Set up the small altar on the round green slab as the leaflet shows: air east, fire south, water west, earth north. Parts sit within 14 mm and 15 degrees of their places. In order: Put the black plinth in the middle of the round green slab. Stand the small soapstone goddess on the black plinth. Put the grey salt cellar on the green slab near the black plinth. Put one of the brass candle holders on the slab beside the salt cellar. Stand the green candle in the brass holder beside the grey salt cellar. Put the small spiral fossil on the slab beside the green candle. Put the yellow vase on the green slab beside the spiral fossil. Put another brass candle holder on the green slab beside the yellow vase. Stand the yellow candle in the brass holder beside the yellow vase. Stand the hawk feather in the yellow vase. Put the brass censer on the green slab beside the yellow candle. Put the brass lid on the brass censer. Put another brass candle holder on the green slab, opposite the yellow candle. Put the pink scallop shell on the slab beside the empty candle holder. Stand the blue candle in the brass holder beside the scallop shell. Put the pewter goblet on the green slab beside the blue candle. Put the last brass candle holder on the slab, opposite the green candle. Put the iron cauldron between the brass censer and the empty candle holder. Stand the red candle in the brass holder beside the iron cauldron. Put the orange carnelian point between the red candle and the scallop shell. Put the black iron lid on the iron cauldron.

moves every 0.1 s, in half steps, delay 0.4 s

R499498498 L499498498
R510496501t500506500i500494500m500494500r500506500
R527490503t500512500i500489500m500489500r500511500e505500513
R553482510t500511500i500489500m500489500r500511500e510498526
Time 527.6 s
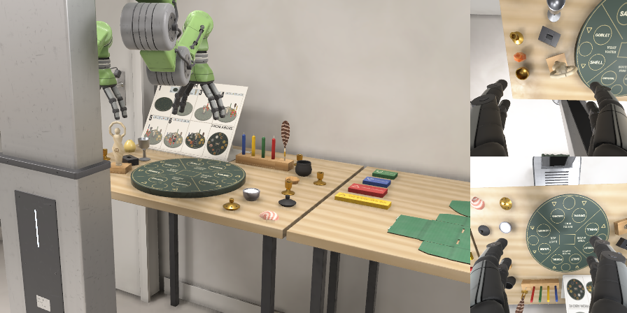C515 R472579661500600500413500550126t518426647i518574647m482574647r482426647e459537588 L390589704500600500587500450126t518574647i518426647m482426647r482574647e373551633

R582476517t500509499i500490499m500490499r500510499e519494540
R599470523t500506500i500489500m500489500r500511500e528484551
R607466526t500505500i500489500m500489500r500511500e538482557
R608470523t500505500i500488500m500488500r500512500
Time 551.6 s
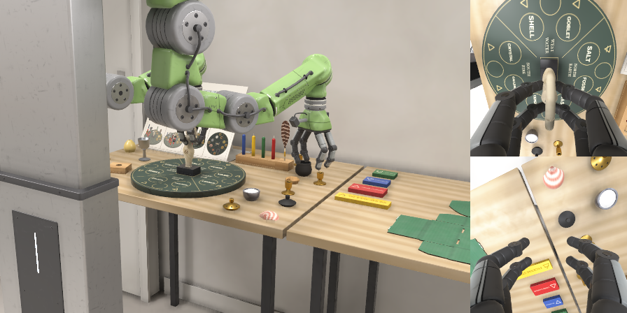C515 R554606624500600500435500576059t518462647i518537647m482537647r482463647e498562574 L466607684500600500551500586014t518515646i518485646m482493643r482507643e413559629

L499424498t500517501i500483501m500477503r500522503
L499408498t500518500i500482500m500477502r500523502
L497410499t500514500i500484500m500481501r500519501
L500428496498498501500
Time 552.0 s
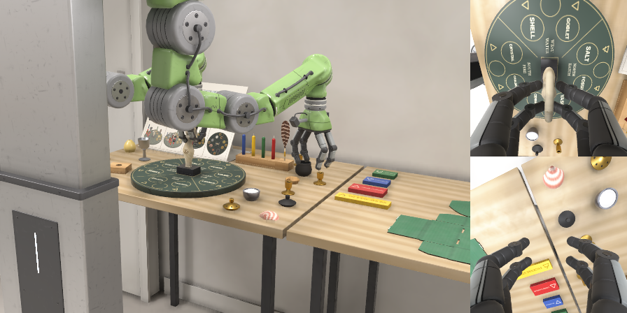C515 R555606624500600500435500576059t518462647i518537647m482537647r482463647e498562574 L466604684500600500551500586024t518521646i518481646m482487644r482513644e413558629

L515462482498488501500
L535498465500476500500m500497500r500503500
L556530444500462500500
L569552430500454500500
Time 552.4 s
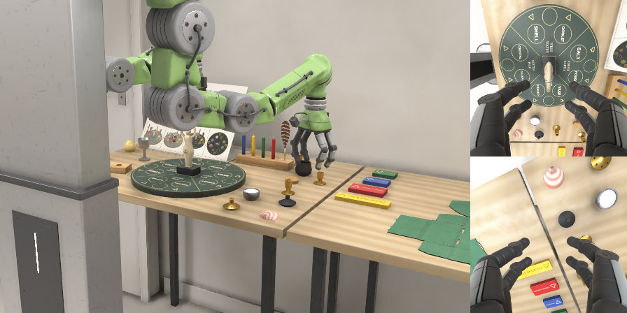C515 R555606624500600500435500576059t518462647i518537647m482537647r482463647e498562574 L466584683500600500550500587067t518542646i518459647m482460647r482540647e414545630

L574564423500450500500
L576566422499448498500
L577568424501448497500
L577568424501450497500
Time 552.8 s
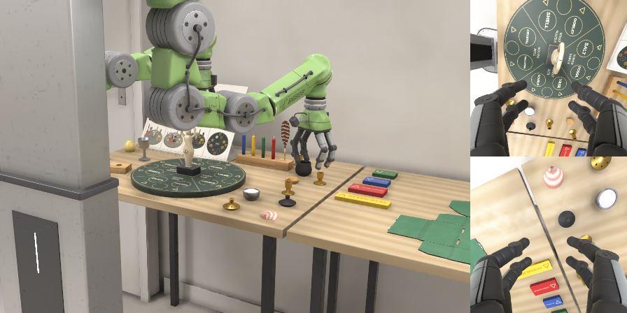C515 R554606624500600500435500576059t518462647i518537647m482537647r482463647e498562574 L477589673499600500527500596069t518543646i518457647m482457647r482543647e419545626

L577570424501450497500
L577570424501448497500
L572572428501452497500
L563570436501458497500
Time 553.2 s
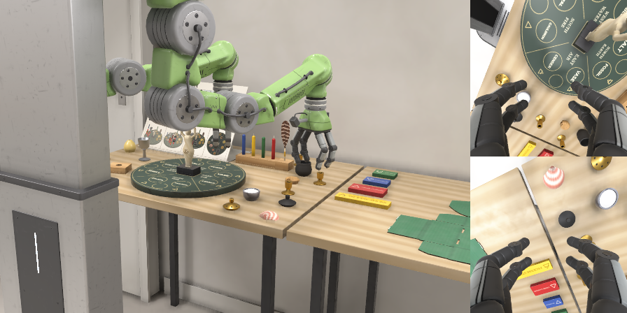C515 R555606624500600500435500576059t518462647i518537647m482537647r482463647e498562574 L492602659499600500494500600070t518543646i518457647m482457647r482543647e424548622

L542558456500472496500
L520542478500484496500
L505522493
L499506498
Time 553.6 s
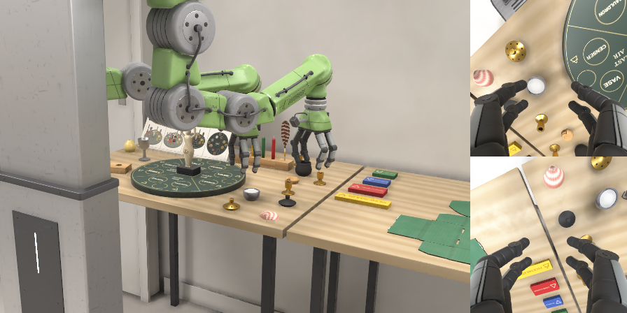C515 R555606624500600500435500576059t518462647i518537647m482537647r482463647e498562574 L510619642498600500456499590070t518543646i518457647m482457647r482543647e437550617

hold
hold
hold
hold
